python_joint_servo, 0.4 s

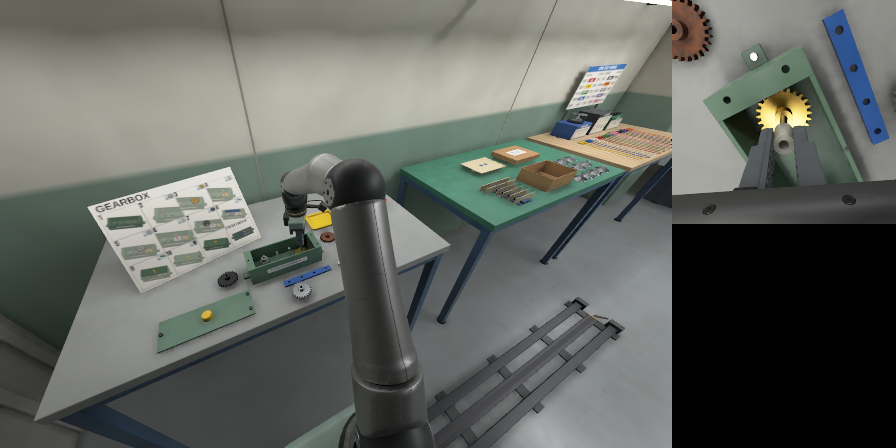R joints 16 37 17 85 -12 60 -64, 620 -51 89, 0 0 -100, -92 38 0, 16. Torso joints 487. Base. Camera 10 112 651, 70 -35 -62, -45 -90 0
arm.servo_j([0.282, 0.645, 0.290, 1.477, -0.201, 1.052, -1.126])
arm.gripper.move(0.016)
torso.move(0.487)
base.move(0.000, 0.000, 0.000)

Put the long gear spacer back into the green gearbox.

arm.servo_j([0.280, 0.658, 0.287, 1.488, -0.205, 1.029, -1.123])
arm.gripper.move(0.000)
